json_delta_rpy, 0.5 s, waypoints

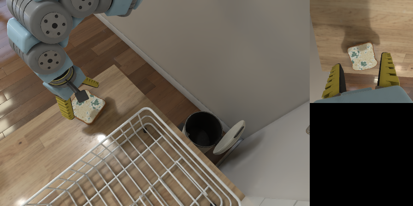R 340 -389 986, 0 0 -100, 18 -98 0, 92. Base. Camera 677 -436 1467, -29 33 -90, 78 62 -3

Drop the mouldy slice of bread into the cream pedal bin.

{"arm": {"position": {"x": -18.2, "y": -2.6, "z": -52.1}, "rotation": {"roll": -0.2, "pitch": -0.1, "yaw": 0.0}}, "base": {"forward": -0.2, "left": 0.0, "turn_left": 0.0}}
